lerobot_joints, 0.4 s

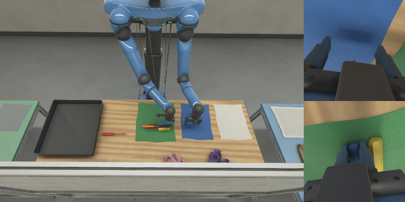R joints -38 34 53 0 -87 -52, 514 122 14, 0 1 -100, 100 0 0, 24. L joints 12 16 89 0 -106 -12, 523 312 59, 0 0 -100, 0 -100 0, 94. Torso joints 756. Base. Camera 1092 -19 1278, -54 1 -84, 0 100 1
{"right_j1.pos": -37.8, "right_j2.pos": 34.0, "right_j3.pos": 53.1, "right_j4.pos": 0.2, "right_j5.pos": -86.8, "right_j6.pos": -52.0, "right_grip.pos": 25, "left_j1.pos": 12.3, "left_j2.pos": 16.3, "left_j3.pos": 89.3, "left_j4.pos": 0.0, "left_j5.pos": -105.6, "left_j6.pos": -12.3, "left_grip.pos": 100, "t1.pos": 756.2, "forward.pos": 0.0, "left.pos": 0.0, "turn_left.pos": 0.0}

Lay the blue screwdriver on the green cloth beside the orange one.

{"right_j1.pos": -37.8, "right_j2.pos": 34.0, "right_j3.pos": 53.1, "right_j4.pos": 0.2, "right_j5.pos": -86.9, "right_j6.pos": -52.0, "right_grip.pos": 36, "left_j1.pos": 12.3, "left_j2.pos": 16.3, "left_j3.pos": 89.3, "left_j4.pos": 0.0, "left_j5.pos": -105.6, "left_j6.pos": -12.3, "left_grip.pos": 100, "t1.pos": 756.2, "forward.pos": -0.1, "left.pos": 0.0, "turn_left.pos": 0.0}
